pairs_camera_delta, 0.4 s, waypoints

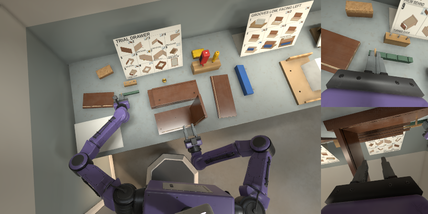R 168 120 1073, -24 -92 31, -97 24 -5, 40. L -267 -70 1216, -17 -59 79, 97 -23 4, 4. Base. Camera 2008, -1 -24 -97

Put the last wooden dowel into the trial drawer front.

R: position x=+0 y=+0 z=+0 rotation rx=+0.5 ry=-0.5 rz=+0.1 | L: position x=+17 y=+4 z=-36 rotation rx=-4.1 ry=+6.3 rz=-5.6 grip=-4 | base forward=+0 left=+0 turn_left=+0.1
